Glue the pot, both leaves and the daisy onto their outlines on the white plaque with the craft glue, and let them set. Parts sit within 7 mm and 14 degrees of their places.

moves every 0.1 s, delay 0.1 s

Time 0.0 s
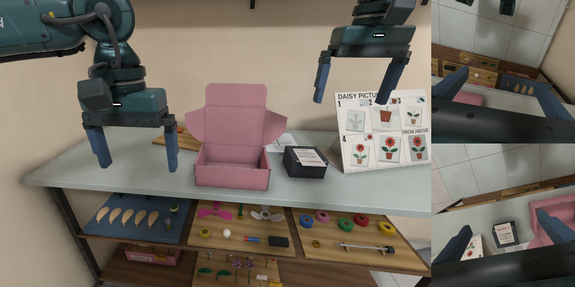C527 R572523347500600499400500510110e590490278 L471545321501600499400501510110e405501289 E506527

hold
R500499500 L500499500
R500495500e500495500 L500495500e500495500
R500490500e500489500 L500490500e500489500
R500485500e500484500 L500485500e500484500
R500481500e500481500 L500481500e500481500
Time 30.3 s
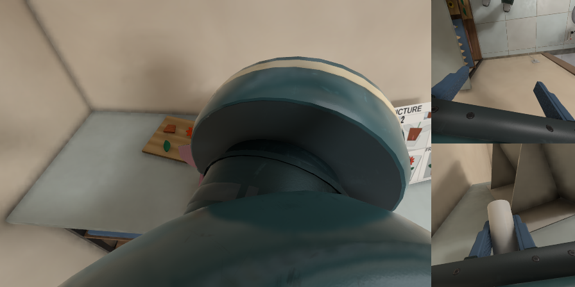C548 R609640383598519493495493400033e543561359 L407538230501600500460501408110e417494157 E434548

R496504498
R494501498
R492500498
R492500497
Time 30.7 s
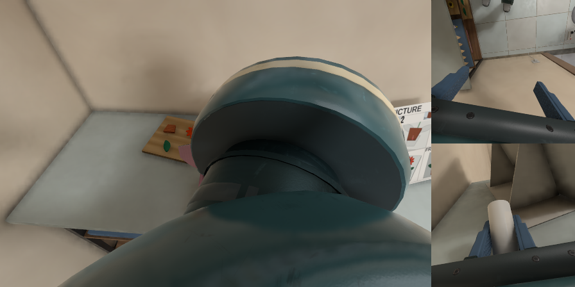C548 R606641382598519494495493400033e542561359 L407538230501600500460501409110e417494157 E434548

R494500497
R494497498
R492491499500501500500
R486489500
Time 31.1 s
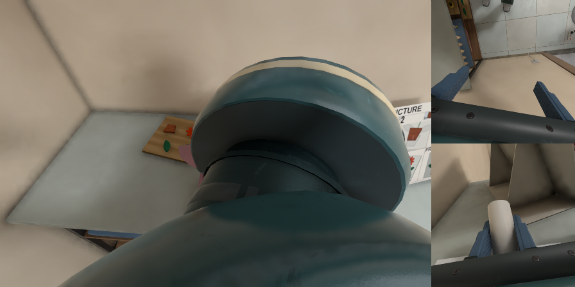C548 R603639381598519493494493400033e543558360 L407538230501600500460501409110e417494157 E434548

R476493500
R475502500500501499500
R485509500
R493510500
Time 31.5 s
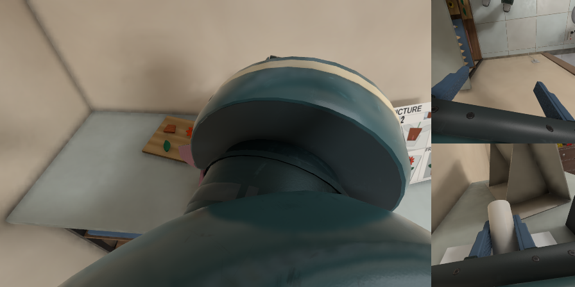C548 R595639381598519492493493400033e541558360 L407538230501600500460501409110e417494157 E434548

R496506501
R495502503
R493500504
R491500504
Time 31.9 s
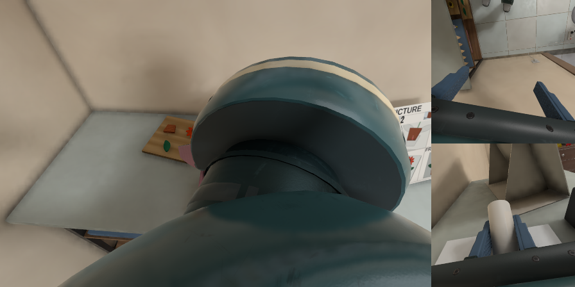C548 R593641382598519492493494400033e539560360 L407538230501600500460501409110e417494157 E434548

R491500504
R493500504
R495500504
R496497502
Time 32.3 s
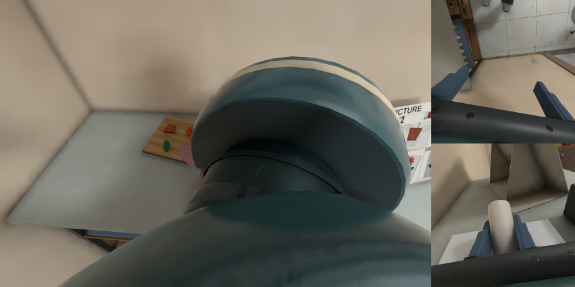C548 R590641384598519492493493400033e538561360 L407538230501600500460501409110e417494157 E434548

R498491501
R500487500
R501487500
R500491500
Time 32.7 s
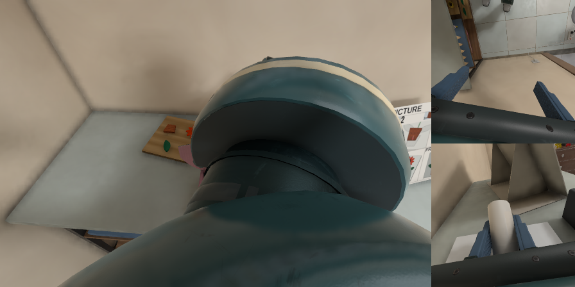C548 R589637384598519492493494400033e540557361 L407538230501600500460501408110e417494157 E434548

R500495500
hold
hold
hold
R500496500500500501492
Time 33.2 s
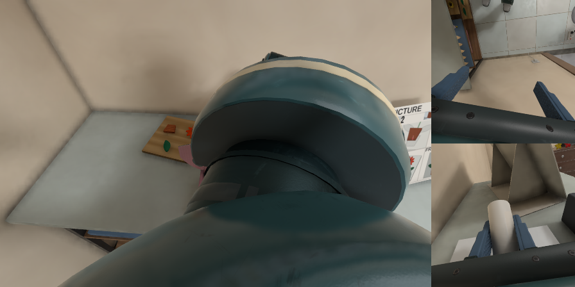C548 R589635384598519492493494400033e541555361 L407538230501600500460501409110e417494157 E434548

R497492501499500502500
R489493503497499503500
R478497505494498505504
R462503509489496509500
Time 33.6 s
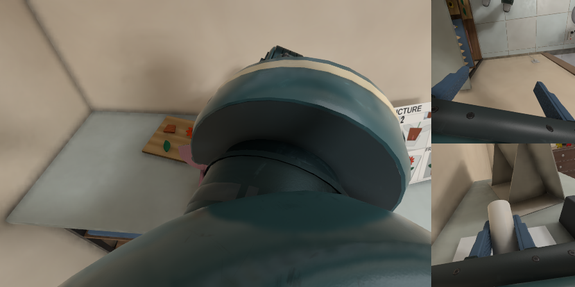C548 R584633385597523492495489401033e542552361 L407538230501600500460501408110e417494157 E434548

R449508512485493513500
R442509512482490514500
R443505511479488514500
R446503510474484513500
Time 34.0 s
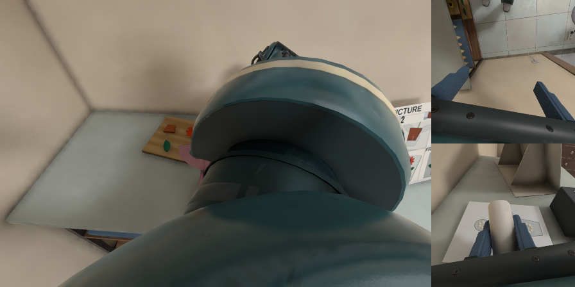C548 R562636390591540496512464407033e539551362 L407538230501600500460501408110e417494157 E434548

R449502509471480512500
R456502506470478510500
R465501504472479508500e492496502
R475500502478482505500e493496502
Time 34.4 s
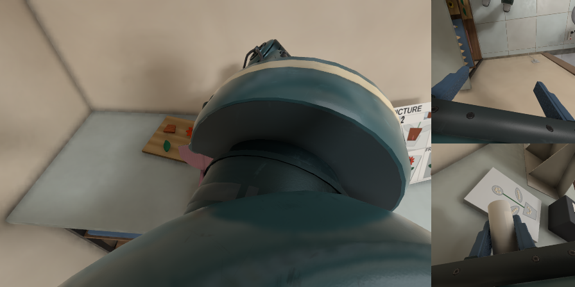C548 R543637393585553502543434438033e535550363 L407538230501600500460501409110e417494157 E434548

R483500501485486503500
R492500500492493501500
hold
R500500500500500500500
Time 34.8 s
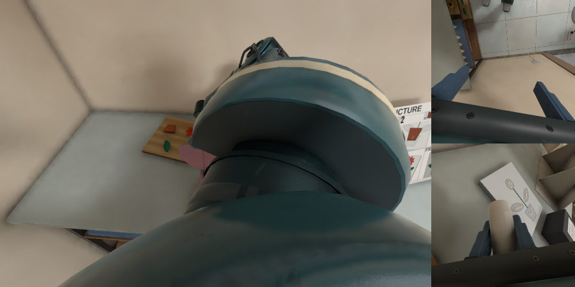C548 R538637393583556505552428454033e534549363 L407538230501600500460501409110e417494157 E434548

hold
R500500500499499500500
R495501500493493501500
R488501500486487501500
R479500499478480501500
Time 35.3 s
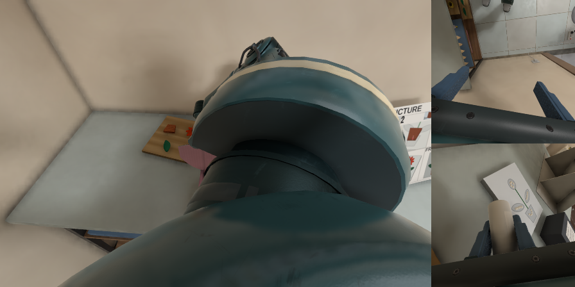C548 R536637393582557507556424467033e534549364 L407538230501600500460501409110e417494157 E434548

R473500498472475501500
R470500497468471501500
R468500496465469500500
R468499495464468499500
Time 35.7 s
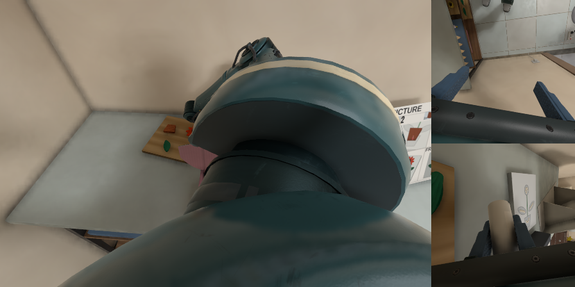C548 R524637392577562512558423526033e530550364 L407538230501600500460501409110e417494157 E434548

R468499493464468498500
R469498490463469498500
R470497489463470497500
R471493489463469497500
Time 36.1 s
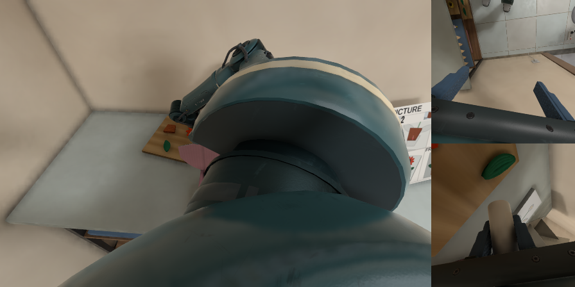C548 R511636388574566511530452582033e524550364 L407538230501600500460501408110e417494157 E434548

R471490489464470497500e485496500
R475492490469474498500e485496500
R481498492476480498500
R490503495485488499500
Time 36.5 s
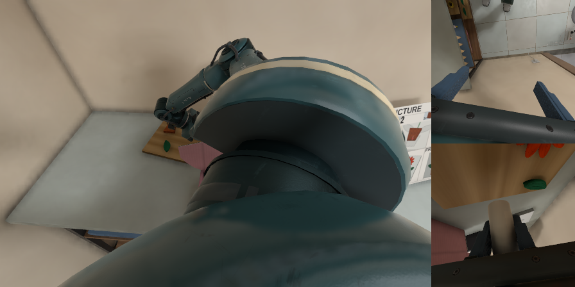C548 R501634384573568509494494600033e517550364 L407538230501600500460501409110e417494157 E434548

R495505498493494500500
hold
R499502500
hold
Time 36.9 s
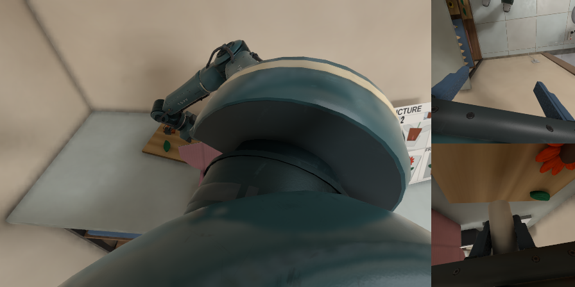C548 R499635383572568508489500599033e516551364 L407538230501600500460501409110e417495157 E434548

R500500500
R501501500
R500507501
R500515501499500501500
R500519500
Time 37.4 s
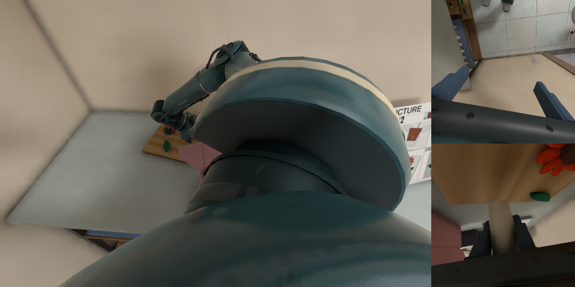C548 R499638383572569508489500599033e515552363 L407538230501600500460501409110e417495157 E434548

R500520500500500501500
R500515500
R500509500
R499504500
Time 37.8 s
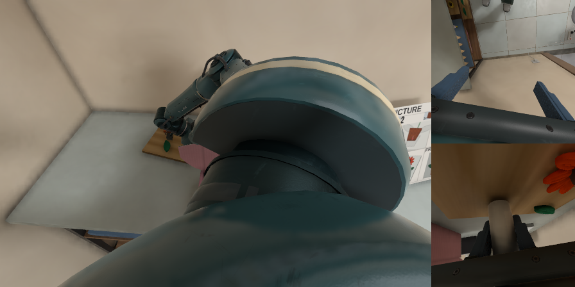C548 R499645383572569508489500599033e512556362 L407538230501600500460501409110e417495157 E434548

hold
hold
hold
R500501500500500500528
hold
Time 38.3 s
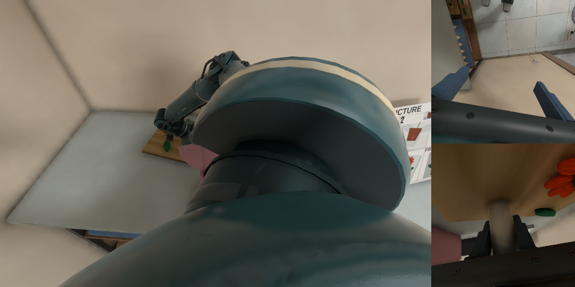C548 R499645383572569508489500599033e512556362 L407538230501600500460501409110e417495157 E434548

hold
hold
hold
hold
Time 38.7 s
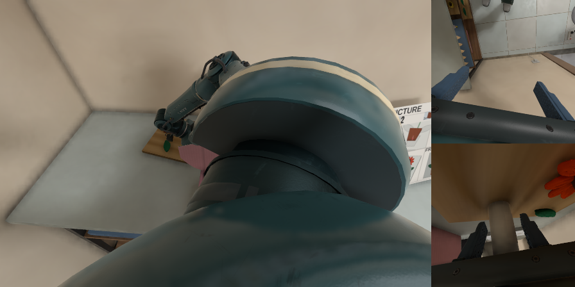C548 R499646383572569508489500599061e512556362 L407538230501600500460501409110e417495157 E434548

hold
hold
R497492500
R492484500
R487475499
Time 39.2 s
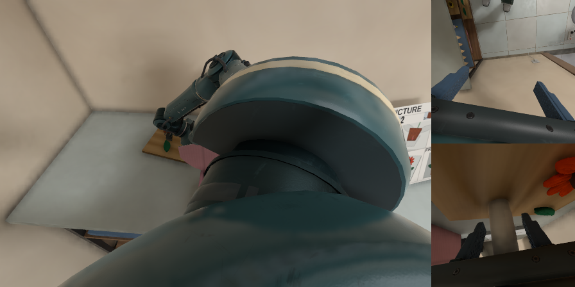C548 R498642383572569508489500599061e512555362 L407538230501600500460501409110e417495157 E434548

R484469498
R479462498
R476458498500501502507
R476462502501501510500
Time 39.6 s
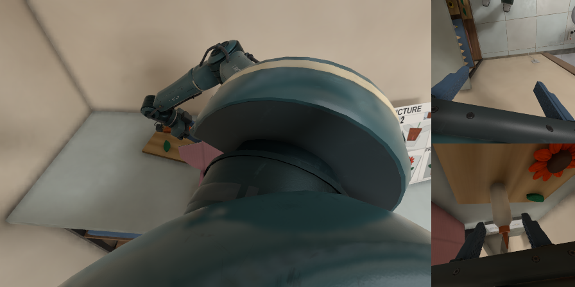C548 R489627382571570508489500599062e512549364 L407538230501600500460501409110e417495157 E434548

R479472506502502518500
R484490510503503525500
R488506514502504530500
R488515518500504533500
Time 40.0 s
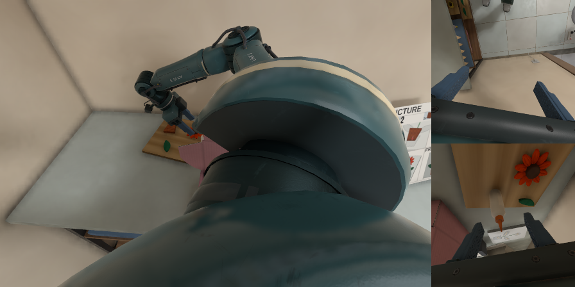C548 R482622386544590508494494600068e525543365 L407538230501600500460501409110e417495157 E434548

R484518521498504533500
R476520526496505532500
R467522531495505530500
R457522536498506526500
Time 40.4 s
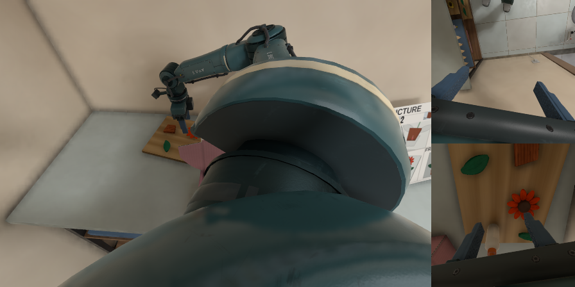C548 R472630397500600501503499600068e533544365 L407538230501600500460501409110e417495157 E434548

R451522536500508521500e466516500
R455521531501508516500
R464520525502507512500
R479516514502504507500
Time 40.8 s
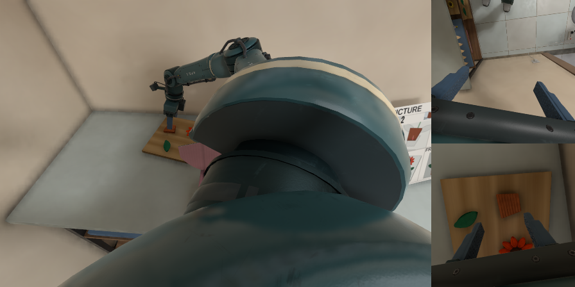C548 R454638409476597503514501599068e518551364 L407538230501600500460501408110e417494157 E434548

R491510506
hold
R499502500
hold
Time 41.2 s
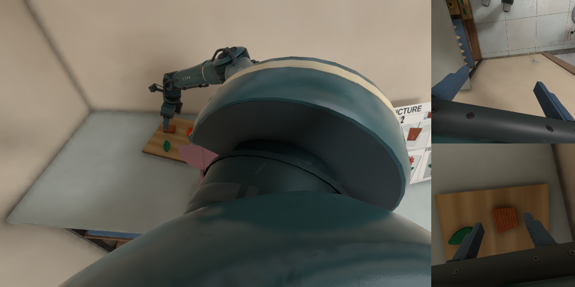C548 R452640411473596504515500599068e515554363 L407538230501600500460501409110e417494157 E434548

hold
R501507501500499501500
R500514502
R500518502500499500500
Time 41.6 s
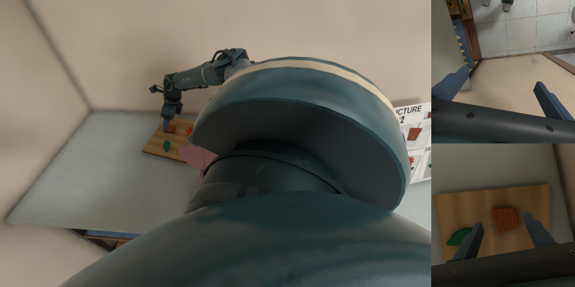C548 R452643411472596504514500599068e514556362 L407538230501600500460501409110e417494157 E434548

R500518501500499500495
R500515500
R500511500
hold
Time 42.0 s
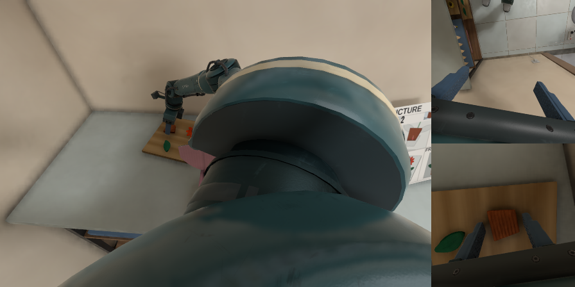C548 R452650412472596503513500599063e510560361 L407538230501600500460501409110e417494157 E434548

hold
R500500500
R500500500500500500476
hold
hold
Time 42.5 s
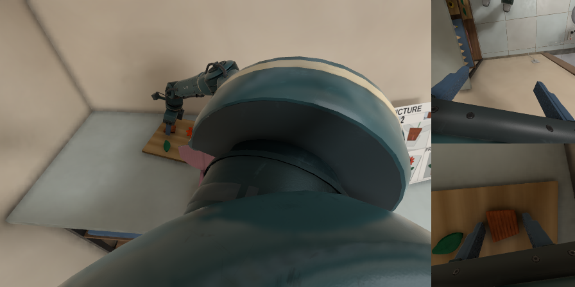C548 R452650412472596504513500599055e510561360 L407538230501600500460501409110e417494157 E434548

hold
hold
hold
R500500500500500500493
R500500500500500500504
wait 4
R500492500
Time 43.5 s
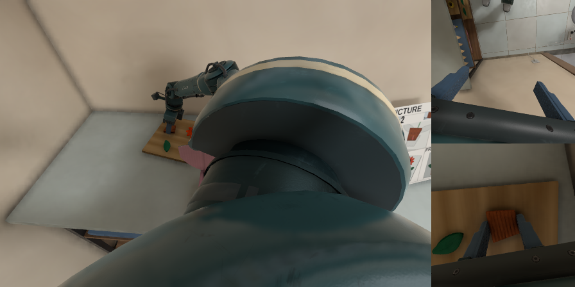C548 R452650412472596504513500599045e510560360 L407538230501600500460501409110e417494157 E434548

R501484500500501500500
R506478500498505499500
R514476498496511498500
R528474495494522495500
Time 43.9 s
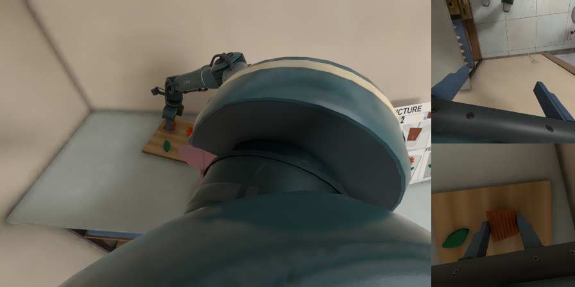C548 R454642411474596503521502598045e517554363 L407538230501600500460501409110e417494157 E434548

R542474492491532493500
R549476489491538492500
R552480488492540491500
R554485486493539491500
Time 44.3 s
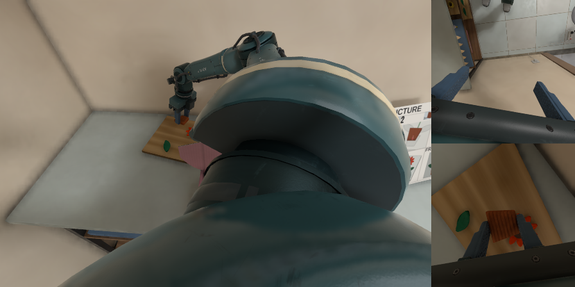C548 R474632407487599503567507574045e534544364 L407538230501600500460501408110e417494157 E434548

R556489485494538492500
R557492483496537492500
R558494481497537492500
R558497480499536493500
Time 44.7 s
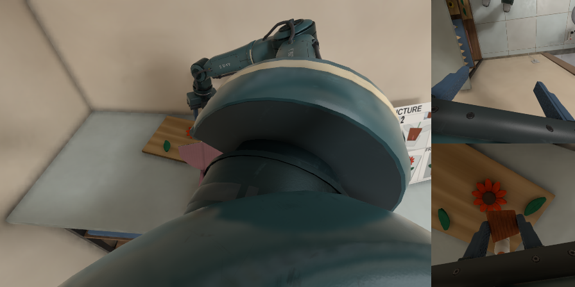C548 R497628400499600502596500528045e551538360 L407538230501600500460501408110e417494157 E434548

R558500479500536493500e537488484
R557502479500536493500e534490482
R555504480501537494500e532490480
R556506480502538495500
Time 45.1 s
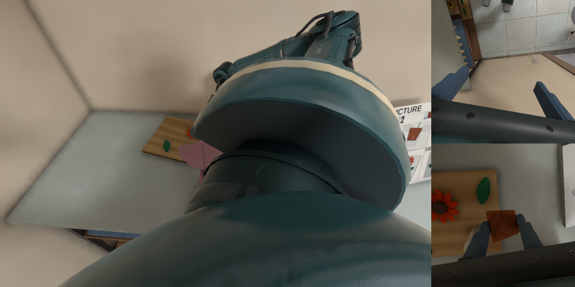C548 R522628392509600501597491475045e566533352 L407538230501600500460501409110e417494157 E434548

R555507479503537495500
R555507479504537494500
R554508479505538494500e520489481
R554509479506538495500e519490480
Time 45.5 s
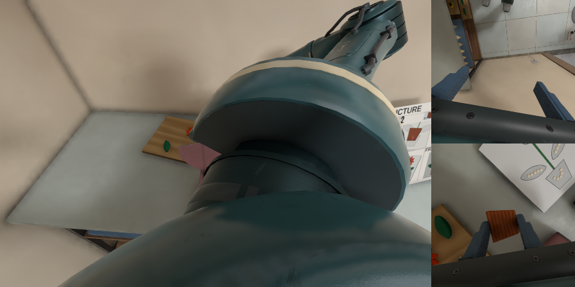C548 R545631383517598500568488428045e576528344 L407538230501600500460501409110e417494157 E434548

R553510479507537495500e517492481
R554511479507537495500e514493483
R551513480507536495500e512494485
R545515483507531495500e508499490
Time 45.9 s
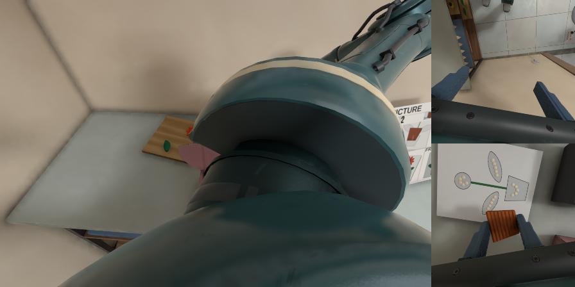C548 R567636374524597499521494402045e582525337 L407538230501600500460501408110e417494157 E434548

R535515487506525496500
R521512492504515498500
R509507496502507499500
R502503499
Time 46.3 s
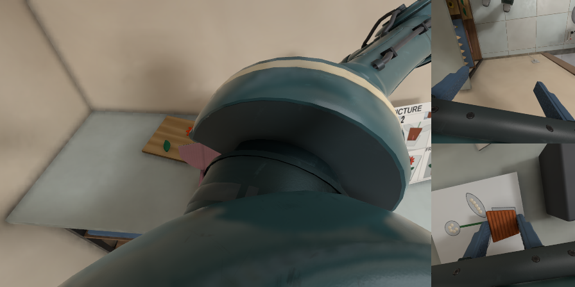C548 R577641370527596499496500400045e583525335 L407538230501600500460501409110e417494157 E434548

hold
hold
R500508500
R500515500
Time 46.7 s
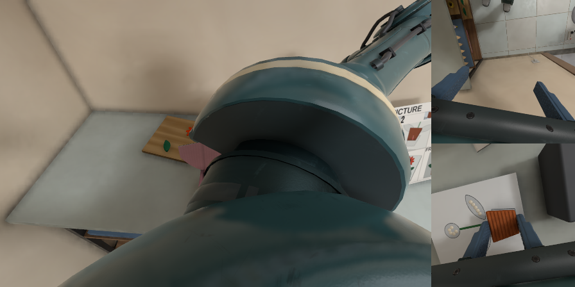C548 R577642370527596499496500400045e583526336 L407538230501600500460501409110e417494157 E434548

R499517500
R500516500
R500512500
R500508500
